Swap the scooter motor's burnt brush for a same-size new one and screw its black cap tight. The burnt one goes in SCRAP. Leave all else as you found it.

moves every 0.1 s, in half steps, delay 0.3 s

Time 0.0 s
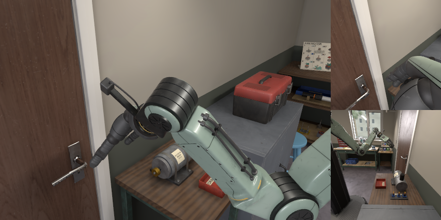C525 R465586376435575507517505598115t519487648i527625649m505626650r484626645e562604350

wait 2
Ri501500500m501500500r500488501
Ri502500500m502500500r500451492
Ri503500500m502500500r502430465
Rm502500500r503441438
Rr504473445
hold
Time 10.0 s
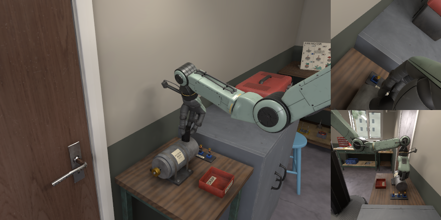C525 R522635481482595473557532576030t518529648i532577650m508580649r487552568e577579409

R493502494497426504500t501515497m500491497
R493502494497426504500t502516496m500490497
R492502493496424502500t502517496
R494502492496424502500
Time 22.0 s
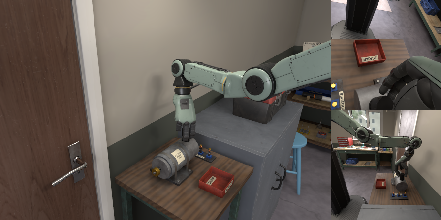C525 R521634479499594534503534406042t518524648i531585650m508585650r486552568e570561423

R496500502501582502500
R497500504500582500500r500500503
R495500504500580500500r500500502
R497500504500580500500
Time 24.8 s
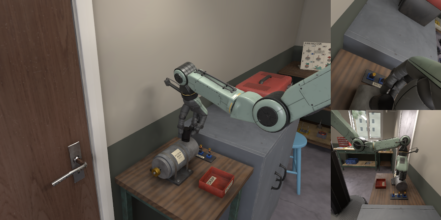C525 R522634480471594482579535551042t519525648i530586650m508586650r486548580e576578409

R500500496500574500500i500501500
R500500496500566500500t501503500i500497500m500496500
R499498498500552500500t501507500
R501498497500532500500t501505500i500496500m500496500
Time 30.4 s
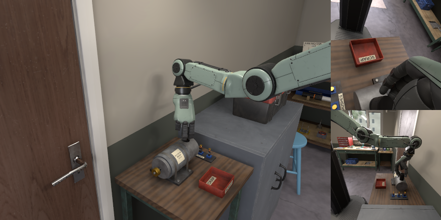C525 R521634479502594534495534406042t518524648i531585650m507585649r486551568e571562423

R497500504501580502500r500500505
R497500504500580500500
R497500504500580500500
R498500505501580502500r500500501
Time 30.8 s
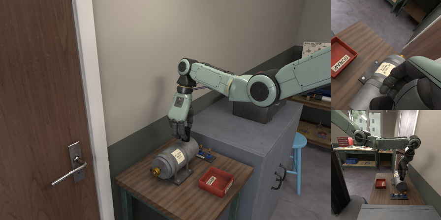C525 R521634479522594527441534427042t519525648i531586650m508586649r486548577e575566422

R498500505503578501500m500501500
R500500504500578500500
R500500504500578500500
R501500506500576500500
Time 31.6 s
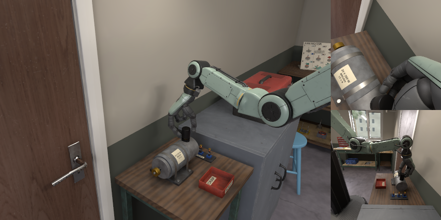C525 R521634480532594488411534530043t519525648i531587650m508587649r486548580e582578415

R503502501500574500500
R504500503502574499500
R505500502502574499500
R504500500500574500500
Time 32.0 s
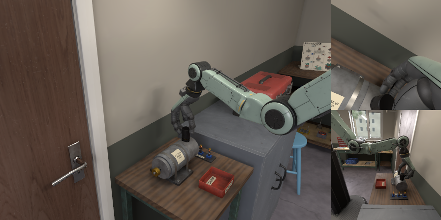C525 R521634480521594472443535574043t519525648i531587650m508587649r486548580e583582410

R504500500500574500500
R504500500500576500500
R504500498500578500500
R504500498499578498500
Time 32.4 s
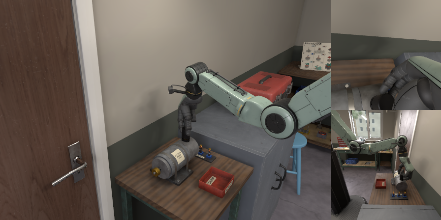C525 R521634480502594466493534594043t519525648i531587650m508587649r486548580e582583408

R504500498499576498500
R504500498500576500500
R505500496500576500500
R503498496500574500500
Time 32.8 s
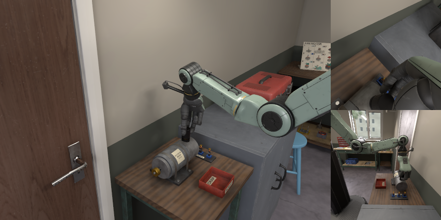C525 R522634480483594470547534581043t519525648i531587650m508587649r486548580e579581407

R503500496499574498500
R502500495499574498500
R500500496500574500500
R500500496500574500500
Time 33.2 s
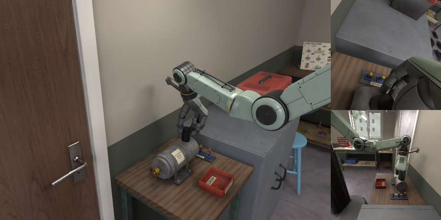C525 R522634480469594485584534541043t519525648i531587650m508587649r486548580e575578409

R501498497500568500500t501503500i500497500m500497500
R499498498500556500500t501505500i500496500m500496500
R501500497498536501500i500496500m500496500
R502500499498514501500t500500501i500496500m500496500
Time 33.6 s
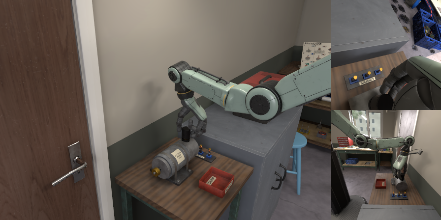C525 R522634480466594504593534489042t519525648i531587650m508587649r486548580e572572413

Rt500498500i500496500m500496500
R500500500500500500500i500499500m500496500
Rt501508499i499498500m500499500
Rt502519496i499493498m500495498r500500497
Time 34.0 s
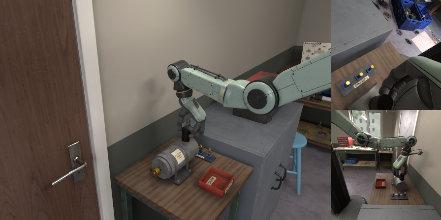C525 R522634480468594511588534468035t519527649i531582650m508582649r486548580e570569416

Rt502525494i498489497m499491496r500500496
R500500500500496500500t502522494m499490496
R501498502500480500500t502522494i498489497m500489496r500500497
R501498502500462500500t502523494i499488497m500489496r500500497
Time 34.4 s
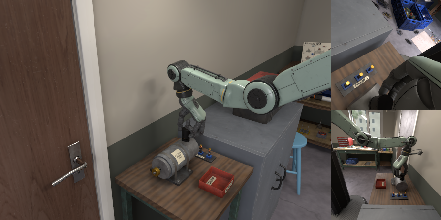C525 R522634480468594511588534468032t520530649i531581650m508581650r486548578e570568416

R502498504501444502500t501521494i499489497r500500497
R500500504501432502500r500501497
R500500504501426502500t501520495m500490497r500501497
R498500505501424502500t501521494m500489496r500501497
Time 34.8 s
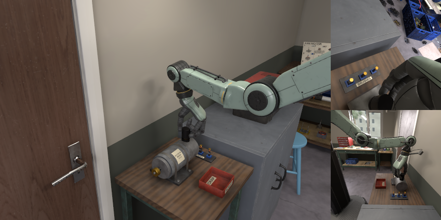C525 R522634480467594504593533488031t520531648i531580650m508580649r486548574e570569415

R498500505501426502500t501525493i498487497m500488496r500501497
R497500504501426502500t501522494i498489497m500489496r500501497
R495500504501424502500r500501498
R495500503499424503500t501519495m500490496r500502498
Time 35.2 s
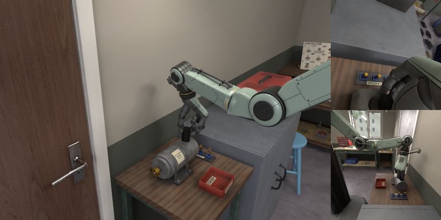C525 R522634480470594485585533540031t519531648i531580650m508580649r486550570e574575411

R494500501499424503500i498490497
R494500501499422503500r500501500
R493500499499422503500t502522494i498488497m500489496
R493500499499422503500t502526492i498486496m500487495
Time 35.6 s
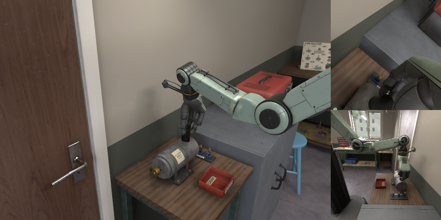C525 R522634480483594471549533580031t519531648i531581650m508581649r486552567e578580408

R492500497498424501500t502527492m500486495
R494500496498426501500t502525493m500487496
R493500494496426502500m500487495
R495500494496426502500t503526492m500486495
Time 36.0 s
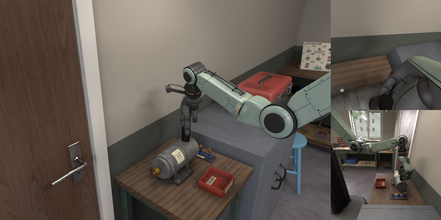C525 R522634481503594467495533594031t519531648i531581650m508581649r486552567e581583407

R495500494496424502500t503525493
R494500492496424500500m500487495
R496500491497426499500
R498500490497424499500
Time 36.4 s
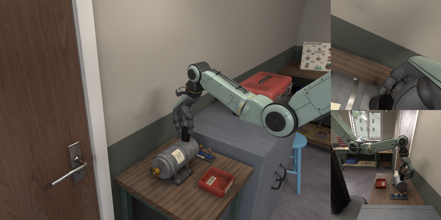C525 R521634481521594474444533576030t518531648i531580650m507581649r486552567e583583409

R498500490495422498500
R498500490495422498500t503524493i498487496
R499500489497422499500
R501498488496422497500
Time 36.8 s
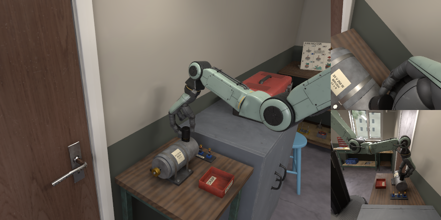C525 R521634481532594490411533532030t518531648i531580650m507581649r486552567e583580412

R502498490498424496500
R504500489498422496500
R504498489498420496500
R505498491498420496500i499489497m500488496
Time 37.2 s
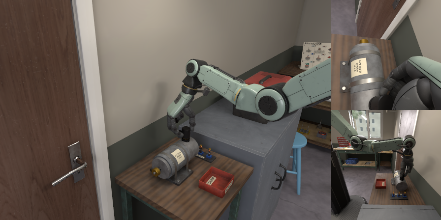C525 R521634480532594510409534476031t518531648i531580649m507580649r486552567e580575418

R506498493498420496500t504526493i499488497
R507498492498418496500
R508498494501418497500t503523494i498489497m501489496
R508498494501418497500t504525493i498488497m500488496
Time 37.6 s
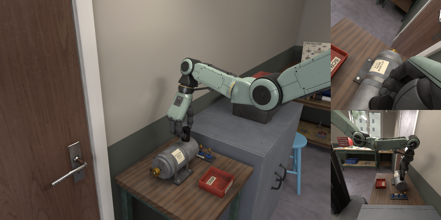C525 R521634480521594527439534428030t518530648i531580649m507580649r486552567e576568421

R507498497501428497500t502513497i499494499m500494498
R507498497501442497500t500501500i501500500m499500500
R505498497501462497500t499500500i500501500m500501500
R504500498501484497500t499500500m500502500
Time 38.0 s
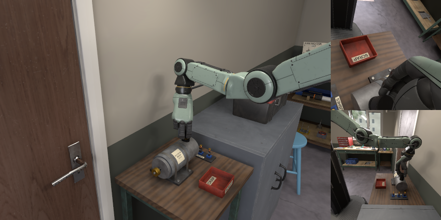C525 R521634480501594534493534406031t518530649i531579650m507580649r486552567e572563423

Rt500501500i500501500
Rt500500499i500502500m500502500
Rt500497499i500504500m500504500
R499500498500510500500
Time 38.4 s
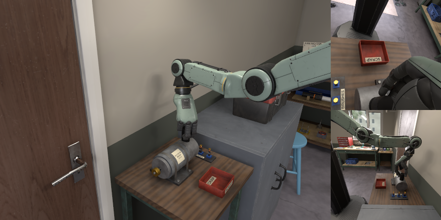C525 R521634479494594533516534407035t518527649i531581650m507581649r486552567e570562423

R497498499500528500500
R496498502502546499500
R496498502500564500500t501500500i500501500m500501500r500499503
R496500502500576500500t501501500m501501500r500499506
R495500503500580500500i500501500r500499506
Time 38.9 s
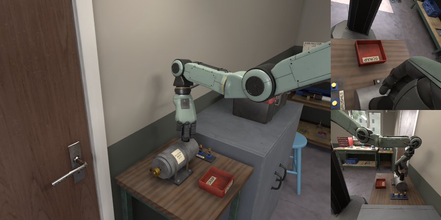C525 R521634479498594534506534406042t518524648i531585650m507585649r486552567e570562423

R495500503501580502500r500499506
R497500504501580502500i500501500r500498505
R497500504501580502500t501501500r500498505
R497500504500580500500m500501500
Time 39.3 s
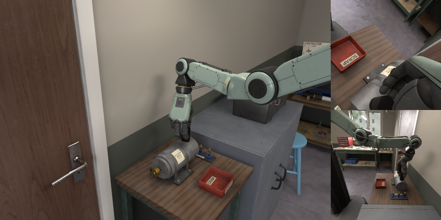C525 R521633479517594530456535417042t518525648i531586650m508586649r486551573e573564423

R500500504500580500500
R498500505501578502500r500500501
R500502504500576500500
R500500504500576500500
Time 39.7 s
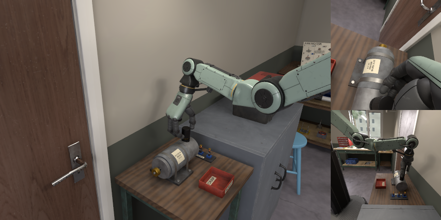C525 R521633480531594515416535458042t519526648i531586650m508586649r486549579e578571420

R500500504502576499500
R502502504502576499500
R502500504500576500500
R504500503500576500500
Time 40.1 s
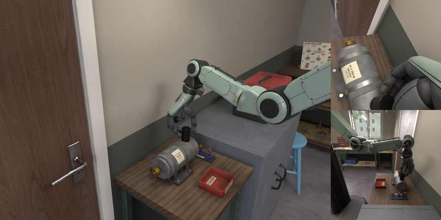C525 R521633480534594495407534513042t519526648i531586650m508587649r486549580e582577416

R504500503502576499500
R504500503502576499500
R504498503500576500500
R505500502500576500500
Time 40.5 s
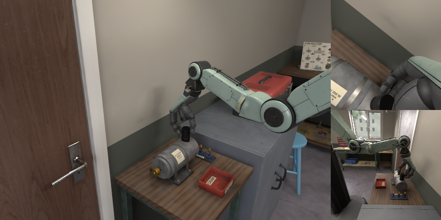C525 R521633480525594477431535563042t519526648i531586650m508587649r486549580e583581411

R504502500500576500500
R504500500500576500500
R504500500500576500500
R504500498499576498500
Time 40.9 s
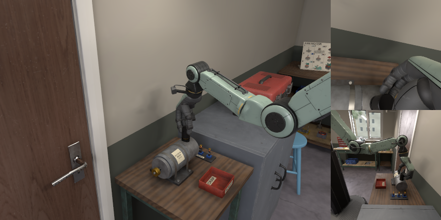C525 R521633480508594467478534591042t519526648i531586650m508587649r486549580e583583408

R503500496499576498500
R504498498502576499500
R505500497500576500500
R505500496499576498500
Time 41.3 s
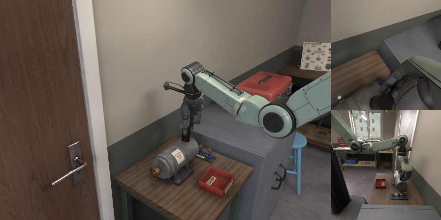C525 R522634480488594468533535588042t519526648i531586650m508587649r486549580e580582407

R503498496499576498500
R500500496500576500500
R500500496500576500500
R502500495500574500500
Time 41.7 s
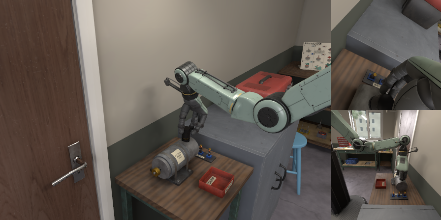C525 R522634480472594480577534554042t519526648i531586650m508587649r486549580e576578409

R501498497500566500500t500502500i499497500m500497500
R501500497497554499500t500506500i499493500m500494500
R501500497498536501500t500509500i500490500m500491500
R500500500500514500500t500505500i500495500m500496500
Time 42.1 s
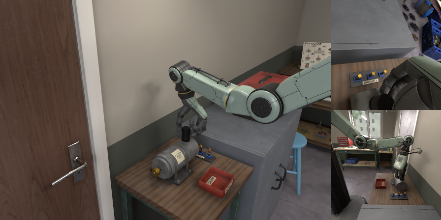C525 R522634480466594500594534503042t519526648i531586650m508587649r486549580e572573413

R500500500t501497500i500501499
Rt502511497i499494498m500496498r500500499
R500500500t503524494i498487497m500490497r500500496
R501500502500490500500t503528492i498485497m499488496
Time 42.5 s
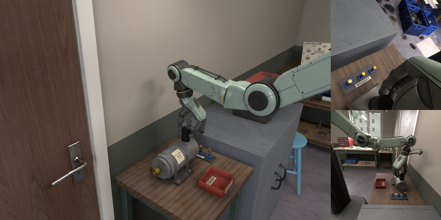C525 R522634480467594509591534476033t518529649i531581650m508580650r486549580e570569415

R501498502500472500500t503522494i498488497m499490496r500500496
R500498504501452502500t503525493i498487496m500489495r500500497
R500500504499438503500t503526492i498486496m500489495r500500497
R498498505499430503500t503528492i499485496m500488495r500501497
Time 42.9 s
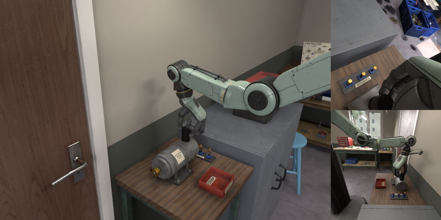C525 R522634480467594508592533479031t519530648i531580650m508580650r486549576e570569415

R498498505501426502500t503529491m500487495r500501497
R496500506501424502500t503531490i498483495m500486494r500501497
R495500504501422502500r500501497
R495500504500422504500t504530490m499485494r500501497
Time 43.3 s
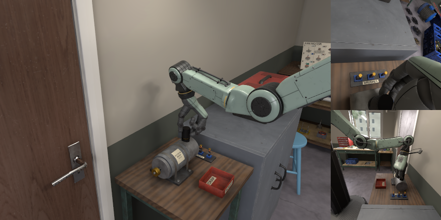C525 R522634480468594492592533521030t519531648i531581650m508580649r486549573e573574412

R495500503499424503500
R494500501499424503500t504527492i498485496m499486495r500501498
R494500501497424504500t503521494i498488497m500489496r500501499
R493500499496424502500t503525493i498486496m500488495
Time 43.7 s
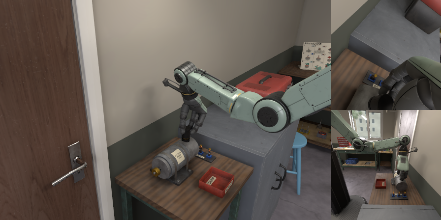C525 R522634480478594475564533569030t518531648i531580650m508580649r486551569e577579408

R493500499496424502500t504528491i498484495m500486494
R492500497496424502500t504530490i498483495m499485494
R491500495496424502500
R493500494496422502500
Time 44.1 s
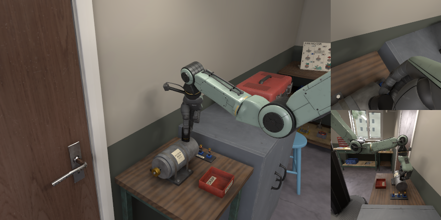C525 R522633481496594467515533593030t518531648i531581650m508581649r486552567e581582407

R495500494496422502500
R494500492496424500500
R496500491497424499500
R496500491497424499500
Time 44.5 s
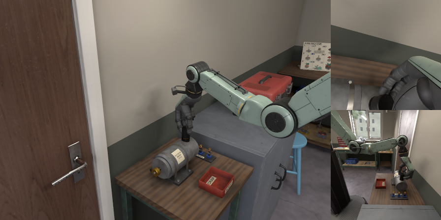C525 R521633481515594470460533585030t518531648i531581650m507580649r486552567e583583409

R498500490495424498500
R498500490495424498500
R499500489496424497500
R499500489498422496500
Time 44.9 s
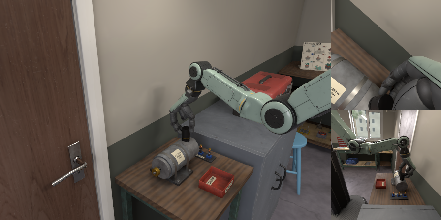C525 R521633481529594485419533549030t518531648i531580650m507580649r486552567e583581412

R501500488498422496500
R501500488496422497500
R504500489498420496500
R504498489498420496500t506531490
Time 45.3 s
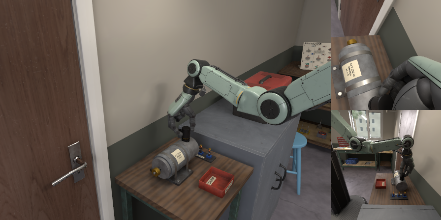C525 R521633481533594504406533495030t517531648i531580650m507580649r486552567e581576416

R505496491500420496500
R506496490500420496500
R507496492500420496500
R508494494500420496500
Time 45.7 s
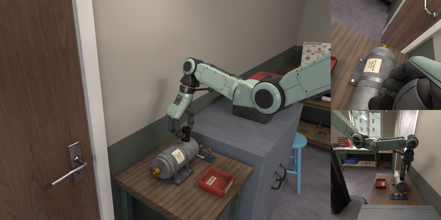C525 R521633480525594522426533441030t517531648i531580650m507580649r486552567e577570421

R507496497501420497500
R508496498501430497500
R506498499499446498500t505527491i497482494
R504498500499466498500
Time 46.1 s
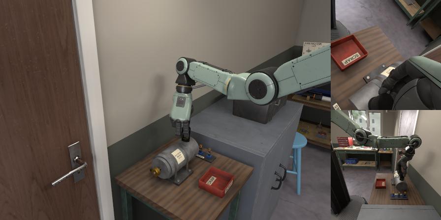C525 R521633479508594533475534409028t518533648i531581650m507580649r486552567e573564423

Rt504520494i497485496m501489496
Rt504518495i498486496m501490496
hold
Rt504522493i498484495m500488495
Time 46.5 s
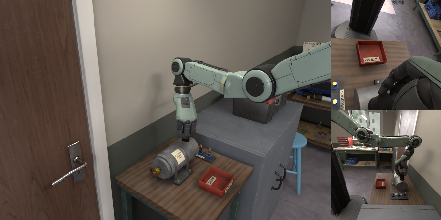C525 R521632479494594534515534407028t519533648i531581650m507579649r486552567e570562422

R501492502500510500500t504526492i497482495m500487495
R501480502500526500500t504527491i497481494m500486494
R498466501500544500500t503524493i497483495m500488495
R497458499500556500500t502519495i497485496m500490496
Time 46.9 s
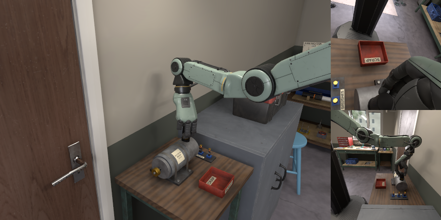C525 R521632479495594534515534407028t520533648i532581650m508580649r486552567e570562422

R493458490502554504500t503522493i497483495m500488495
R489464476503548507500t503526492i497482494m500487495
R487472464503540512500t503527491i497481494m500486494
R483482450506528517500
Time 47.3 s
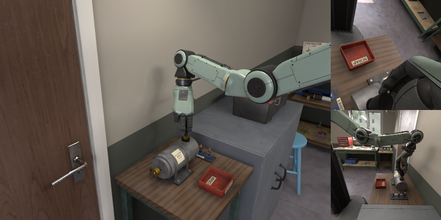C525 R521624479506594534482534408028t520533648i531581650m508579649r486552567e572563423

R482490442509520518500
R485498436506518517500
R489516425502520513500
R494534417497520508500
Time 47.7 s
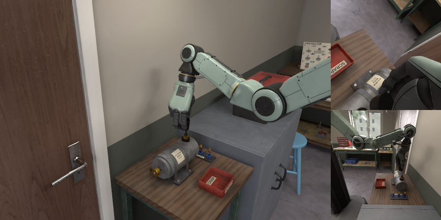C525 R518619470506593536454534418028t519533648i531581650m508579649r486552567e577574416

R501548418493518503500
R504558423488516499500
R509564430485514496500
R510564433484514494500
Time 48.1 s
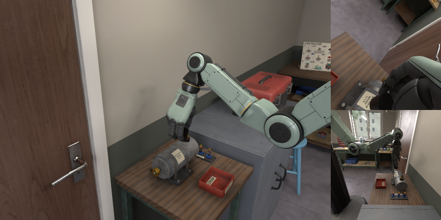C525 R516623453504593536439530427028t519533648i531581650m508579649r486552567e583587402

R511564435485514492500t504526492
R510562438486512493500t503523493i497483495m500488495
R511552448488510494500t503517496i498486496m500490496
R509542463491508495500
